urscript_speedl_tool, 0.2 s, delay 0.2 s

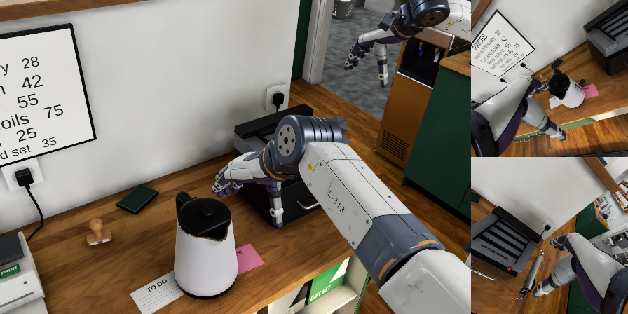R 338 435 951, 0 100 0, -55 0 84, 96, tips 15 -12 123, 21 106 124, 4 106 125, -13 107 122, -28 104 102. L 46 505 545, 0 100 0, 69 0 -73, 96, tips 15 12 123, 21 -102 125, 4 -107 125, -13 -107 122, -28 -104 102. Camera 847, 2 59 80, 100 -3 0

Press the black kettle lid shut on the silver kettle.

halt
